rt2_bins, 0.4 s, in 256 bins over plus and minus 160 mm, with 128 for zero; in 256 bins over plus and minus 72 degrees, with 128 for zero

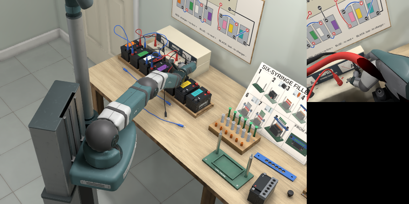R 254 850 873, -36 85 -39, 90 42 7, 5, tips 20 33 106, 19 61 108, 7 45 63. Base. Camera 410 -911 2226, -13 72 -68, 98 20 2

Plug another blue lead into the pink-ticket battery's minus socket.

0 131 121 130 128 128 127 255 127 132 130 127 128 128 128 128 137 128 128 128
